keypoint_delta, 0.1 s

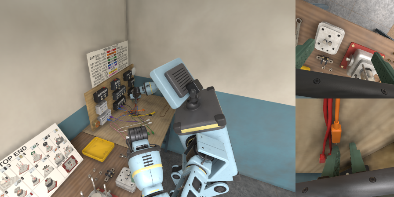R -120 855 1363, -21 82 53, -93 0 -36, 20. L -25 642 427, 0 100 0, -20 0 -98, 110. Base. Camera 870, 2 52 85, 100 -4 0

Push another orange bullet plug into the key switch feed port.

R509502499511500502501500502 L500500500 B500500500
